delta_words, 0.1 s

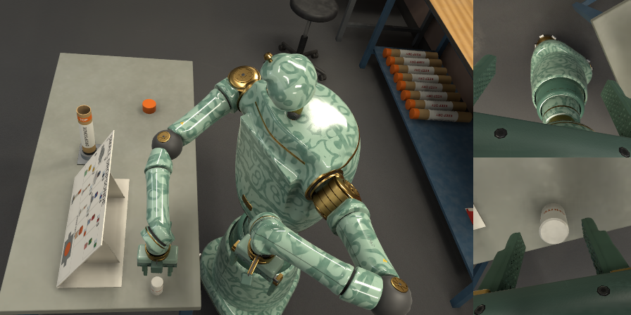R -47 1308 640, 2 100 0, 100 -2 3, 60. L 198 1082 535, 0 100 0, -78 0 62, 110. Base. Camera 1409, 11 76 64, 99 -15 0

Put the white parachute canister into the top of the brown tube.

R left 1 down 3 near 2 tipaway 0 L right 0 B500500500
